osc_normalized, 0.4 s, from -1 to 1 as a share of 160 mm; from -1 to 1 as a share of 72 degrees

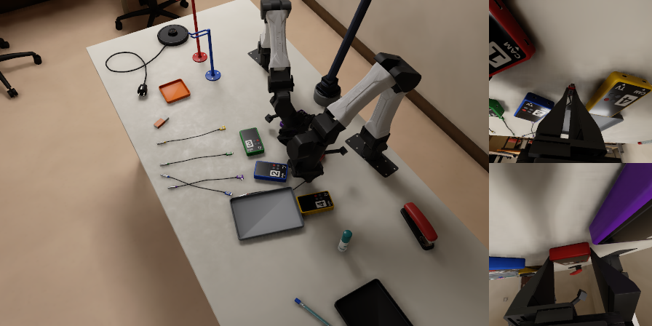R 248 125 19, -19 66 -72, -96 -28 0, 64. L 316 264 25, 27 -8 -96, 32 95 1, 10. Camera 931 794 1178, -33 -49 -80, -82 58 -1

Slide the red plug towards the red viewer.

[0.000, 0.000, 0.000, 0.000, 0.000, 0.000, -0.45, -0.114, 0.038, -0.054, 0.001, 0.006, -0.018, 1.00]
